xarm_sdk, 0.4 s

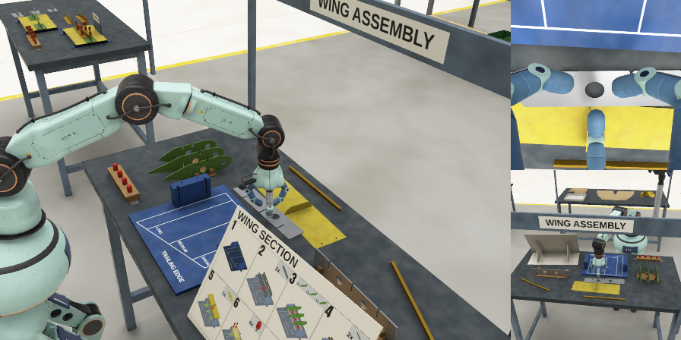R 598 -238 48, 0 0 -100, 45 89 0, 37, tips 0 -30 134, 21 12 132, -21 13 132. Base. Camera -25 -1228 939, 42 72 -54, 86 -50 1
arm.set_servo_cartesian([598.2, -238.3, 47.6, -179.8, 0.1, 153.3])
arm.set_gripper_position(221)
arm.move_thumb(0.0, -30.4, 133.8)
arm.move_index(21.4, 12.1, 132.0)
arm.move_middle(-21.1, 12.6, 132.1)
base.move(0.0, 0.0, 0.0)

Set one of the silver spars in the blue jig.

arm.set_servo_cartesian([598.3, -239.3, 32.3, -179.9, 0.1, 153.4])
arm.set_gripper_position(207)
arm.move_thumb(0.0, -25.4, 132.6)
arm.move_index(22.0, 12.3, 132.3)
arm.move_middle(-21.6, 12.9, 132.4)
base.move(0.1, 0.0, 0.0)
